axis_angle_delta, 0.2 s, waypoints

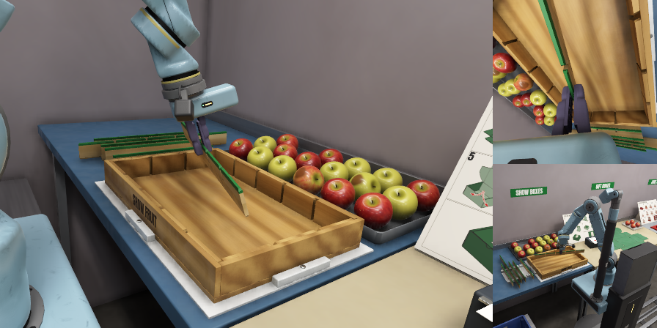R 415 168 131, 29 -11 -95, -91 28 -31, 4. Base. Camera 106 -357 299, 58 75 -30, 80 -59 8

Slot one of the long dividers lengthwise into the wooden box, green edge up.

position: -0.3 0.0 -0.8; rotation: 0.16 0.72 0.67 9.6; gripper: 0.0
base: 0.0 0.0 0.0
